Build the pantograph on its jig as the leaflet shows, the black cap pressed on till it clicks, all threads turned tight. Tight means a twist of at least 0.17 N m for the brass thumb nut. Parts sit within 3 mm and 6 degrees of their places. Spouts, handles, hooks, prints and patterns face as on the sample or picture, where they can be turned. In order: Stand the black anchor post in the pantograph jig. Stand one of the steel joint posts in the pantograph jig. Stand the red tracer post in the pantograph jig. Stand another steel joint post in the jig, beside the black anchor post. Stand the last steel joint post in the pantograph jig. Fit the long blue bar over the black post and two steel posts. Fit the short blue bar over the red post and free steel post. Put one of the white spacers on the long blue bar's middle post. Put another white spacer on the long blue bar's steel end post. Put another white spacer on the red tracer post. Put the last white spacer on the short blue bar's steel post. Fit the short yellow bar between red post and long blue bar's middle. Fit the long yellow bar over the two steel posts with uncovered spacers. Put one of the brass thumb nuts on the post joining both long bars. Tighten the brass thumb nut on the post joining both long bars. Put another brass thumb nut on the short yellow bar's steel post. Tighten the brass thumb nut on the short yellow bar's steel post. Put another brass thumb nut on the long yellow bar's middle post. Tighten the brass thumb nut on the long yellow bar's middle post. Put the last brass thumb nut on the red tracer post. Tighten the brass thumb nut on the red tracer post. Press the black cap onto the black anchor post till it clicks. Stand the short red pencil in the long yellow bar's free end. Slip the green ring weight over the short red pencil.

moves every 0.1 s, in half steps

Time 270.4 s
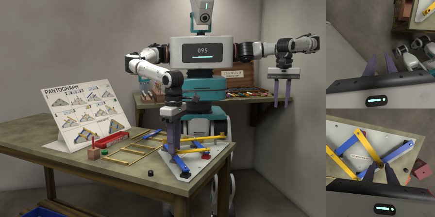C513 R504598504500600500461500408035e465520568 L627571564500600500406500534031e680503616

R500500500498394500500
R500500500498392500500
R500500500500392500500
R500500500500394500500
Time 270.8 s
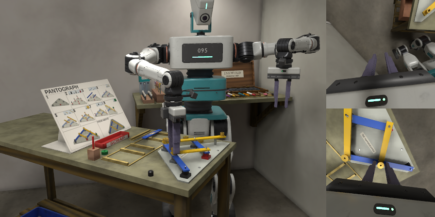C513 R504598504501600500539500408035e465520568 L627571564500600500406500534031e680503616

R500500500500394500500
R500500500500394500500
R500500500500392500500
R500500500500400500500
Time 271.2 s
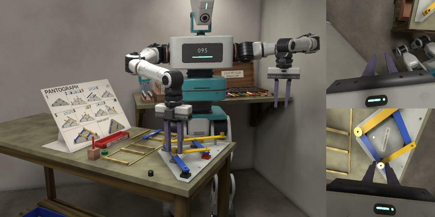C513 R504598504501600500593499464035e465520568 L627571564500600500406500534031e680503616

R500500500500438500500
hold
hold
R500500500498500502483
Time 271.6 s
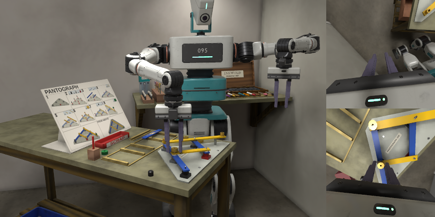C513 R504598504501600500600499491035e465520568 L627571564500600500406500534031e680503616

hold
R500500500500500500500
hold
R500500500
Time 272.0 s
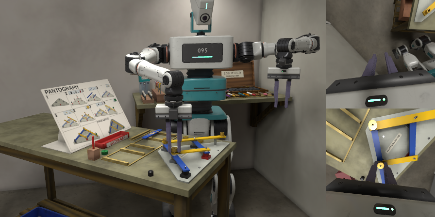C513 R504598504500600500600500491023e465520568 L627571564500600500406500534031e680503616

hold
R500500500500508500500
R500500500500546500500
R500500500500586500500
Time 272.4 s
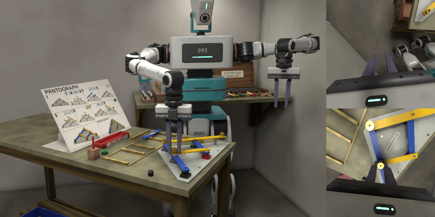C513 R504598504500600500597500477023e465520568 L627571564500600500406500534031e680503616

R500500500500604500500
R500500500500608500500
R500500500500608500500
R500500500500608500500
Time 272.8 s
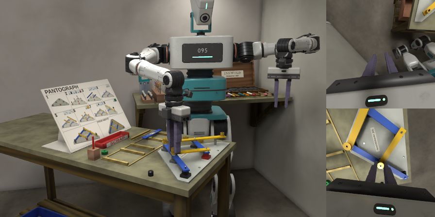C513 R504598504500600500560500420023e465520568 L627571564500600500406500534031e680503616

R500500500500608498500
R500500500500608498500e496492500
R500500500500608500500
R500500500500608500500
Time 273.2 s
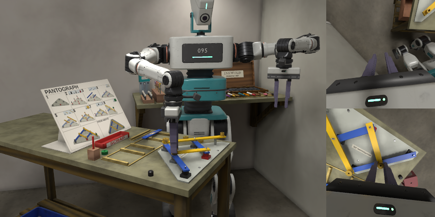C513 R504598504501600500483500401023e465519568 L627571564500600500406500534031e680503616

R500500500500608500500
R500500500500608500500
R500498500500608500500
R500498500500608500500
